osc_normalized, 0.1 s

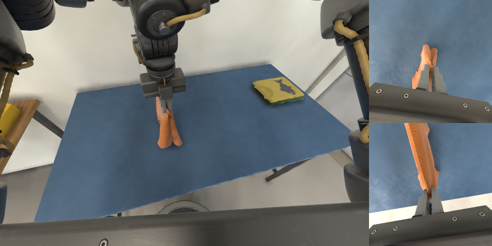R 431 37 1047, 0 0 -100, 23 -97 0, 7. L 605 78 1046, 0 0 -100, 23 -97 0, 8. Base. Head -3 53. Camera 125 -4 1366, 61 -3 -80, -5 -100 0

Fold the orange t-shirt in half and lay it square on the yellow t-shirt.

[-0.002, 0.000, 0.051, 0.000, 0.000, 0.000, 0.88, -0.002, 0.001, 0.052, 0.000, 0.000, 0.000, 0.88, 0.000, 0.000, 0.000, 0.000, 0.000]
